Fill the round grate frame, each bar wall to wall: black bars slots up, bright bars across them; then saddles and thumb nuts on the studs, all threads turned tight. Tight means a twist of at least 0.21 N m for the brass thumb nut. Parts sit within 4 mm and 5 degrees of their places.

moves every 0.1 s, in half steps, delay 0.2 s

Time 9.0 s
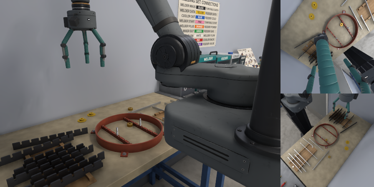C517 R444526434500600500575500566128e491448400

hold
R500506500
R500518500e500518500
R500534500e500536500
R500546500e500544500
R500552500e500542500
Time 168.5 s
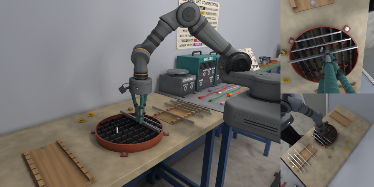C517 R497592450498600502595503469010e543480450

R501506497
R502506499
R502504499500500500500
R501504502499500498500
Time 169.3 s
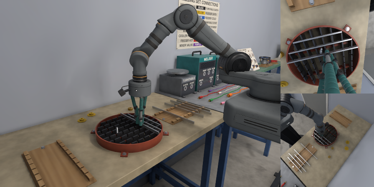C517 R496595450500600501595500468010e541482450

R500498500500500500500
hold
hold
R501500502500500500510
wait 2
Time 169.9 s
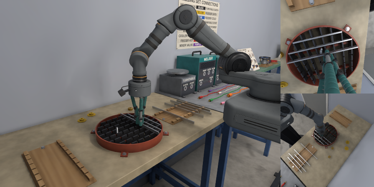C517 R496595450500600501595500468010e541482450

hold
hold
hold
R502480499
R507462506500500500507
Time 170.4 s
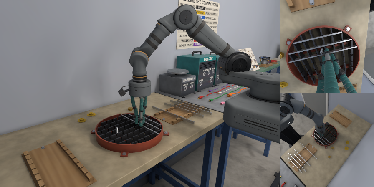C517 R497595450500600501595500468021e541482450

R527458525
R549464548
R562480562e556476540
R568494565e553486543
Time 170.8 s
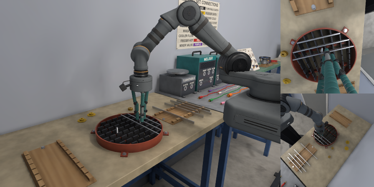C517 R499588453500600501595501468024e545478452

R571500566
R568500565
R568500565
R569500567
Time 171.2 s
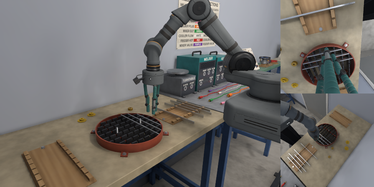C517 R514586467499600501595501468028e558473461

R569500567
R568502565499502498500
R559514556
R547528544
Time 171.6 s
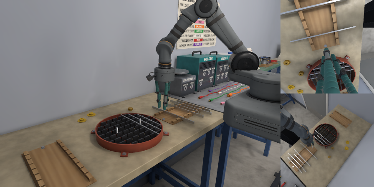C517 R529586482499600501595501468028e569470469

R528534527
R511530510
R503518501
hold
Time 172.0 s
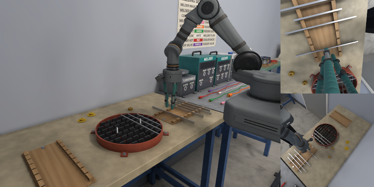C517 R539591492500600500595500468028e573471476

hold
hold
hold
hold
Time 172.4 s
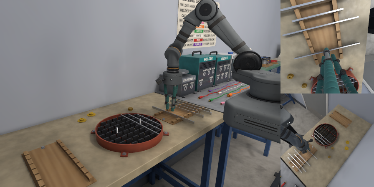C517 R540593492500600500595500467028e572473477

hold
R500516500
R498532501500498500500
R498532501
R498524501
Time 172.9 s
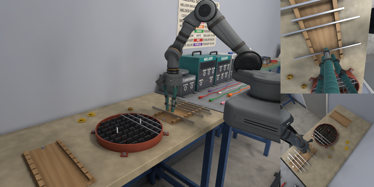C517 R540596492500600500595500468028e571473477

R502514499
hold
hold
R498500501500500500472
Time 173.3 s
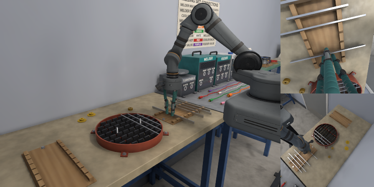C517 R539600492500600500595500468028e568477479

hold
R500500500
hold
hold
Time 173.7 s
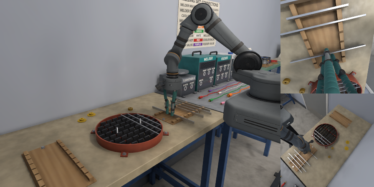C517 R539600492500600500595500468020e568477479

hold
hold
hold
hold
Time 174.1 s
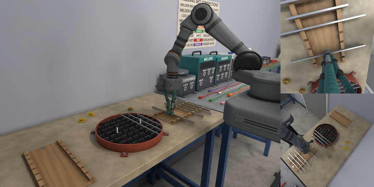C517 R539600492500600500595500468011e568477479

hold
R500480500
R497456499
R489434492
R478426482
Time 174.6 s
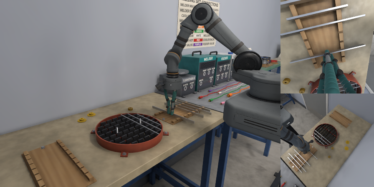C517 R539599492500600500595500468011e569476478

R454452462
R433484445
R422500437
R422500437
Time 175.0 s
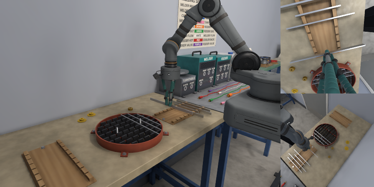C517 R534585487500600500595500468011e572469472

R425498438
R425498438
R424500436
R422500437e454524464
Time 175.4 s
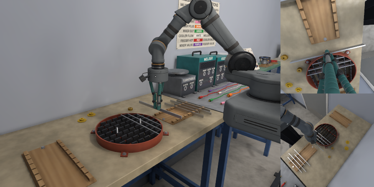C517 R517585474501600500595499468011e559472464

R423500439
R427500439
R431504442
R440510451
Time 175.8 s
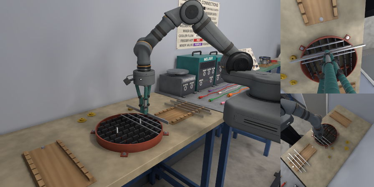C517 R500585460501600500595499468011e547478456

R461518469
R482524486
R496516497
R500504500499500503500
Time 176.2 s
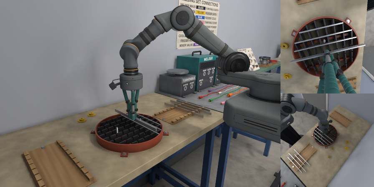C517 R487588449501600500595499468011e537483449

hold
hold
hold
hold
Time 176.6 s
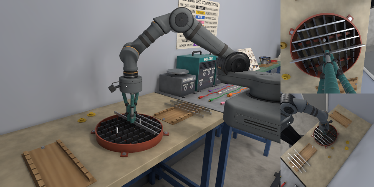C517 R487590449500600500595500468010e537484449

hold
R500500500
R498504501504500503500
R498508501
R500508500
R500508500
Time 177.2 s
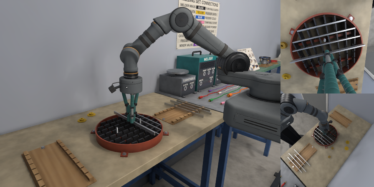C517 R487591449499600501595502468010e537484449

R500508500
R501506497
R503504496
R503504496
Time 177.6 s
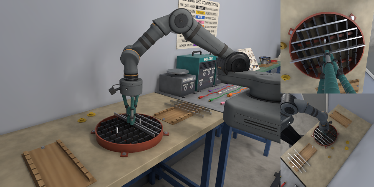C517 R487593449499600501595502468010e536485449

R502506499499500498500
R501506502
R499506503497500499500
hold
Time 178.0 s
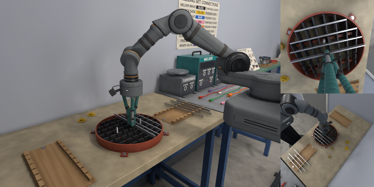C517 R487594448499600501595501468010e536486448

hold
hold
R500500500501500497510
R500500500500500500509
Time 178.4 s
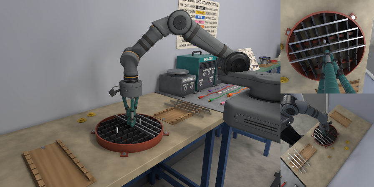C517 R487595449499600500595501468010e535487449

R500500500500500500500
hold
hold
hold
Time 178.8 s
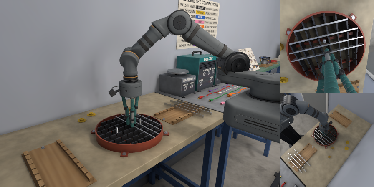C517 R487595449500600500595500468020e535487449

R504478503
R511458508500500500508
R533456529
R558468548
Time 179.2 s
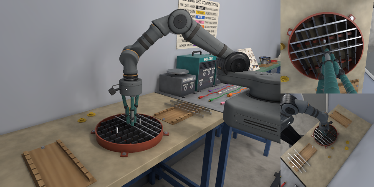C517 R487591449500600500595500468020e535486449

R573482561
R579494565
R579500565
R579500565
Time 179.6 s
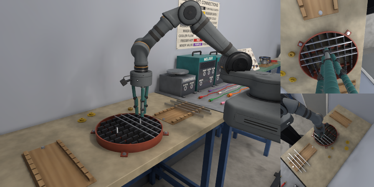C517 R500586460499600500595501468028e546478455

R580500567
R580500567
R579500565
R579500565
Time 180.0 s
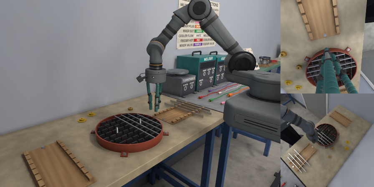C517 R518586475499600500595501468028e559473464

R579500565
R578500567
R578500567
R579500565
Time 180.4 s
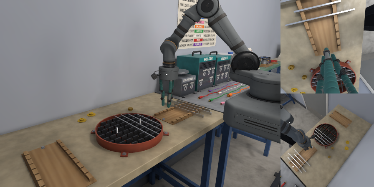C517 R533586487499600500595501468028e571469472

R579500565e560502534
R579500565e557502533
R580500567
R576502564
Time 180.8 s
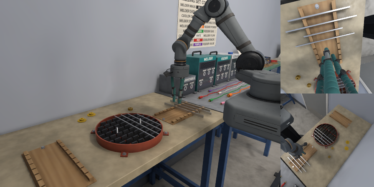C517 R553586504500600500595500468028e584469480

R569514558
R558526548
R534534530
R512532512
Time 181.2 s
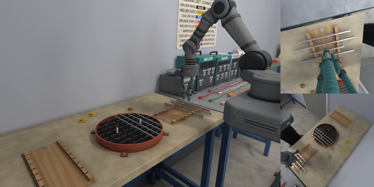C517 R569588517500600500595500468028e595469488

R501520502
hold
hold
hold
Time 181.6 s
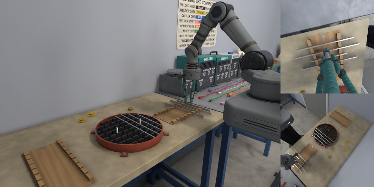C517 R572594520500600500595500468028e595473493

hold
hold
hold
R498516501
R497530499
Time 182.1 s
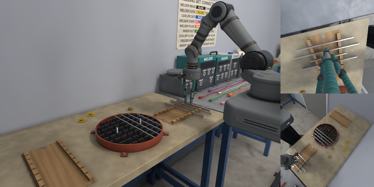C517 R572593520500600500595500468028e595473493

R497532499
R498526501
R500514500
hold
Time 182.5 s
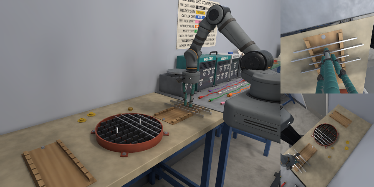C517 R571599520500600500595500468028e593476495

hold
R500500500500500500472
hold
hold
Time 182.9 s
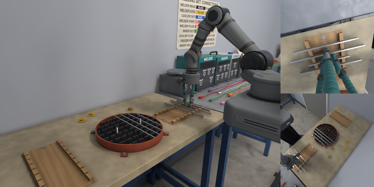C517 R571600520500600500595500468028e592477496

hold
hold
hold
hold
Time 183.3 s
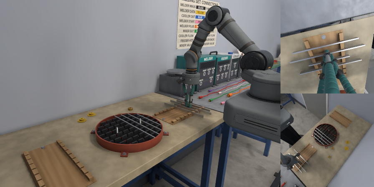C517 R571600520500600500595500468012e592477496

hold
hold
hold
R500478500
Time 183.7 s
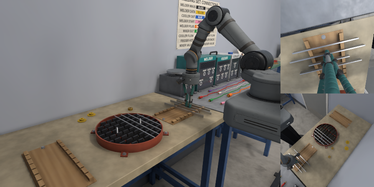C517 R571600520500600500595500468011e592477496

R497452499
R488432488
R472428478
R447452458
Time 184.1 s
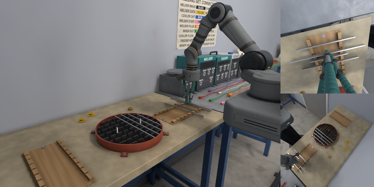C517 R571595520500600500595500468011e594474494

R428484441
R420500432
R420500432
R421498431
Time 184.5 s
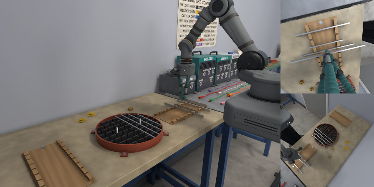C517 R558585509500600500595500468010e590468484

R422500433e452508467
R420500433
R420500433
R420498433
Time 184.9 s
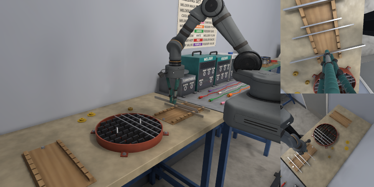C517 R541585494501600500595499468010e578469477

R420498433
R420500433
R422500433
R420498433
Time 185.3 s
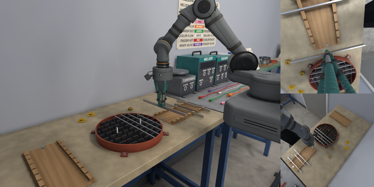C517 R523585479501600500595499468010e566471469

R421498435
R423500434
R422500433
R422500433
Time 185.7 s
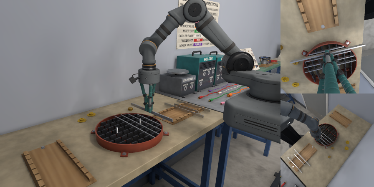C517 R506585464501600500595499468010e553475460

R421500435
R425504438
R437508446
R459518464
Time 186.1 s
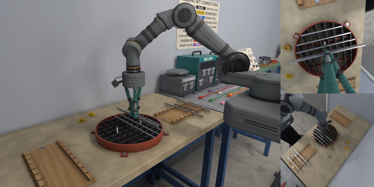C517 R488585450501600500595499468010e540481450

R480524485
R495518498
hold
hold
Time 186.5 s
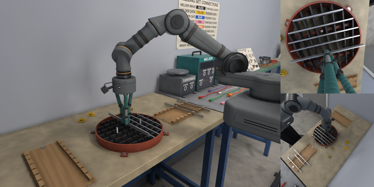C517 R480590443501600500595500468010e531487444

hold
hold
hold
hold
R499500498501500502500
